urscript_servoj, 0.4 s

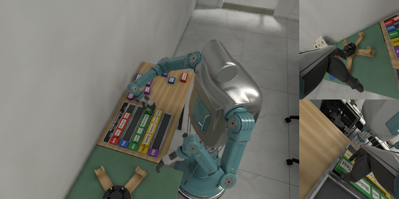R joints 38 48 -48 83 88 -100 -119, 351 -309 49, 0 0 -100, -81 58 0, 29, tips 15 17 124, 15 76 125, 7 44 63. L joints 20 27 -10 140 22 -110 29, 402 238 227, 0 0 -100, -100 0 0, 96, tips 15 12 123, 21 -106 124, 4 -106 125. Torso joints 374. Base. Camera 655 804 1450, -18 -64 -75, -96 29 -2
servoj([0.6680, 0.8320, -0.8402, 1.4524, 1.5431, -1.7429, -2.0828]) # right
rq_move(179) # right
set_thumb([0.015, 0.017, 0.124]) # right
set_index([0.015, 0.076, 0.125]) # right
set_middle([0.007, 0.044, 0.063]) # right
servoj([0.3409, 0.4701, -0.1795, 2.4387, 0.3780, -1.9224, 0.4979]) # left
rq_move(0) # left
set_thumb([0.015, 0.012, 0.123]) # left
set_index([0.021, -0.106, 0.124]) # left
set_middle([0.004, -0.106, 0.125]) # left
set_torso([0.374])
set_base([0.000, 0.000, 0.0000])

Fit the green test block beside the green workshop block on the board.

servoj([0.6622, 0.8157, -0.8482, 1.4225, 1.5279, -1.7282, -2.1026]) # right
rq_move(220) # right
set_thumb([0.016, 0.031, 0.122]) # right
set_index([0.016, 0.061, 0.123]) # right
set_base([0.000, 0.000, -0.0001])
